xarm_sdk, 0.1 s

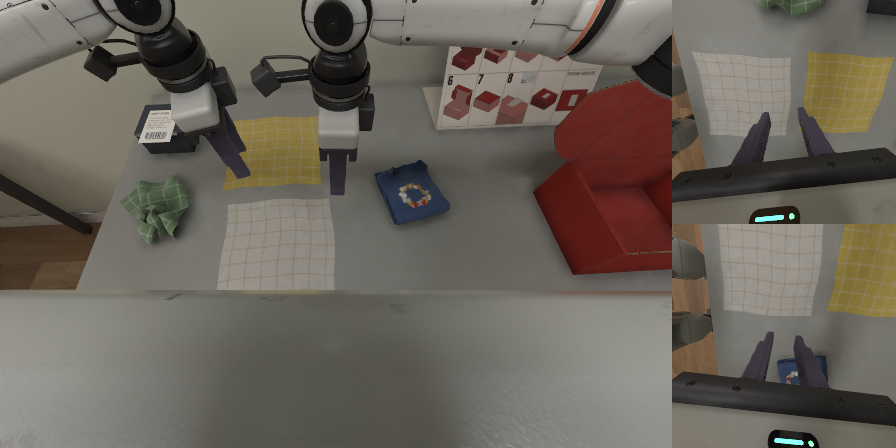R 429 -2 181, 0 0 -100, 100 -1 0, 34. L 465 174 190, 8 -6 -100, 96 27 6, 46. Base. Head 0 62. Camera 134 0 564, 47 0 -88, 0 -100 0
right.set_servo_cartesian([428.7, -2.3, 180.8, 179.9, -0.3, 89.5])
right.set_gripper_position(228)
left.set_servo_cartesian([465.2, 174.2, 190.4, 176.5, 4.5, 105.3])
left.set_gripper_position(306)
base.move(0.0, 0.0, 0.0)
head.move(0.1, 62.0)

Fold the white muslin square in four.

right.set_servo_cartesian([443.3, 7.6, 151.1, 180.0, -0.2, 89.9])
right.set_gripper_position(248)
left.set_servo_cartesian([465.9, 195.1, 157.9, 177.0, 3.7, 103.5])
left.set_gripper_position(272)
base.move(-0.1, 0.0, 0.0)
head.move(0.0, 61.9)
